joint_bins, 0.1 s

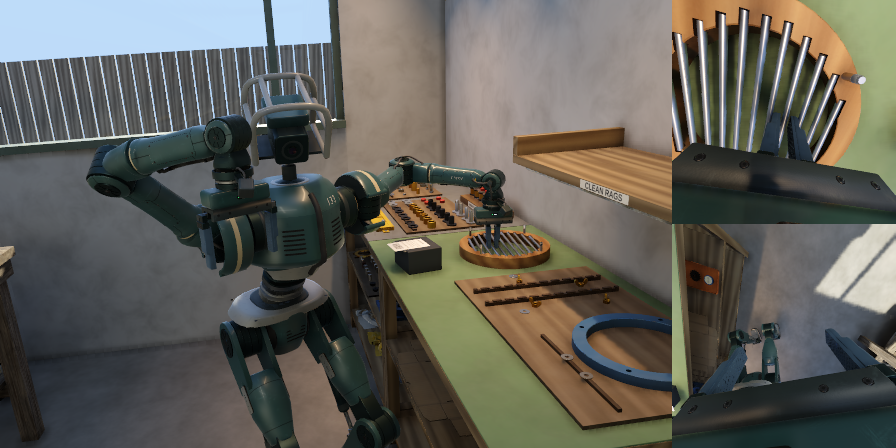R joints -14 133 38 94 -47 101 -152, 383 -323 315, 0 0 -100, 0 -100 0, 110. L joints 81 121 -86 98 -86 86 -62, 182 637 40, 0 0 -100, -64 -77 0, 12. Torso joints 318. Base. Camera 1218 -713 623, -78 56 -28, 60 80 -7

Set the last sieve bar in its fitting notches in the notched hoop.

128 128 128 128 128 128 128 255 127 128 132 128 129 131 129 107 128 128 128 128
